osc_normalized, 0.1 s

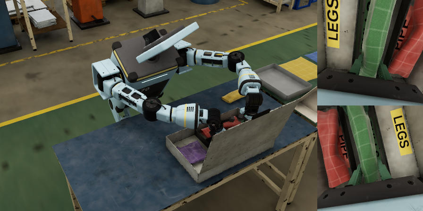R 611 150 44, 2 38 -93, 100 -5 0, 42. L 617 315 44, -1 -7 -100, -100 7 0, 40. Base. Camera 1538 -817 1272, -68 42 -61, 53 85 -1

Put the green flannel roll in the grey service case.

[0.001, 0.000, -0.016, 0.000, 0.000, 0.000, 0.41, 0.001, 0.000, -0.016, 0.000, 0.000, 0.000, 0.44, 0.000, 0.000, 0.000]
